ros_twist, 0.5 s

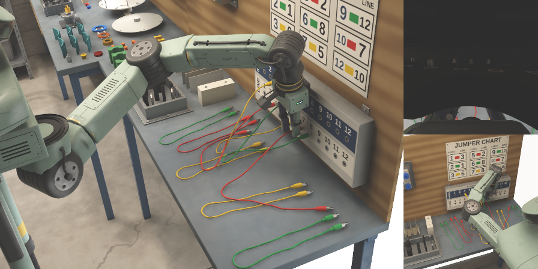R 816 -113 122, 19 14 -97, -8 -98 -16, 18. Base. Camera 177 -955 829, 34 75 -56, 88 -46 -9

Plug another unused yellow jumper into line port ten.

twist: {linear: {x: -0.086, y: -0.094, z: 0.035}, angular: {x: -0.19, y: 0.09, z: -0.27}}
gripper: {position: 0.018}
cmd_vel: {linear: {x: 0.000, y: 0.000}, angular: {z: 0.000}}
